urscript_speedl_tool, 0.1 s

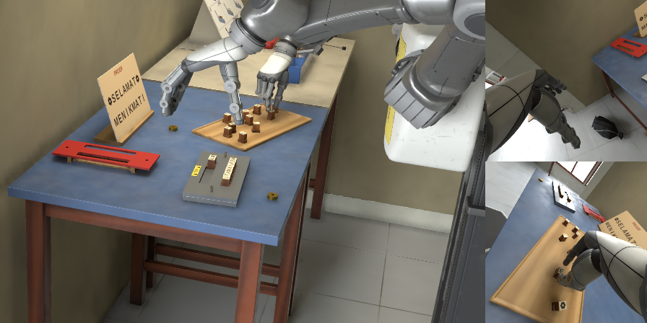R 153 766 2195, 0 100 0, -60 0 -80, 12, tips 15 31 134, 17 71 136, 7 47 80, -11 44 71. L -22 482 1317, 0 100 0, 98 0 -21, 104, tips 9 10 133, 25 -112 135, 6 -113 135, -11 -113 131. Base. Camera 815, 3 40 92, 100 -9 0

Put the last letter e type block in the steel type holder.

speedl(in_tool([0.002, -0.005, 0.031, 0.00, 0.00, 0.00]), a=5) # right
rq_move(225) # right
set_thumb([0.000, 0.000, 0.000]) # right
set_index([0.000, 0.000, 0.000]) # right
set_middle([0.000, 0.000, 0.000]) # right
set_ring([0.000, 0.000, 0.000]) # right
speedl(in_tool([0.000, 0.000, 0.000, 0.00, 0.00, 0.00]), a=5) # left
rq_move(0) # left
set_thumb([0.000, 0.000, 0.000]) # left
set_index([0.000, 0.000, 0.000]) # left
set_middle([0.000, 0.000, 0.000]) # left
set_ring([0.000, 0.000, 0.000]) # left
set_base([0.000, 0.000, 0.00])
